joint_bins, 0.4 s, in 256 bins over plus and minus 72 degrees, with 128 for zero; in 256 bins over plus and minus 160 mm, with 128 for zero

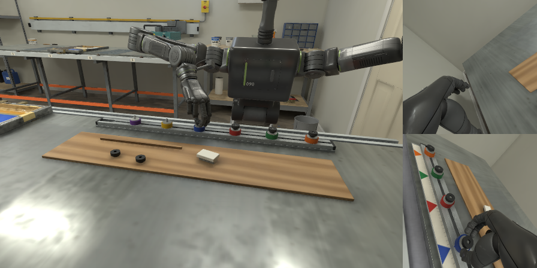R joints 140 65 -123 125 -91 46 -158, 472 -198 46, 0 0 -100, 77 64 1, 30, tips 15 24 124, 24 69 125, 6 69 125, -10 40 66, -22 39 59. L joints 137 60 -71 85 87 -105 24, 504 382 333, 0 0 -100, -100 0 0, 96, tips 15 12 123, 21 -106 124, 4 -106 125, -13 -107 122, -28 -104 102. Torso joints 133. Base. Camera 1186 -51 337, -89 -17 -42, -20 98 2

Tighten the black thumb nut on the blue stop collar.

129 128 127 130 123 129 138 54 128 132 128 128 125 128 128 123 128 128 128 128 128 128 128 128 128 128 128 128 128 128 255 128 128 128 128 128 128 128 128 128 128 128 128 128 128 128 128 128 128 128
